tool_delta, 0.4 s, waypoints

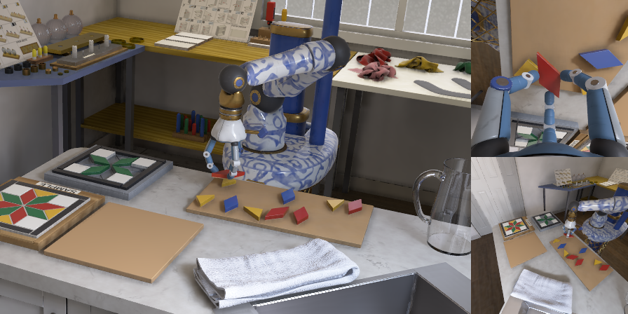R 28 721 1758, 0 100 0, -58 0 -82, 39, tips 0 -27 147, 24 14 147, -24 14 146. Base. Camera 789, 3 36 93, 100 -7 0

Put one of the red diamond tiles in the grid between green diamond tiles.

R411532483500500511485t500505498i494494497m505498498 B500500500
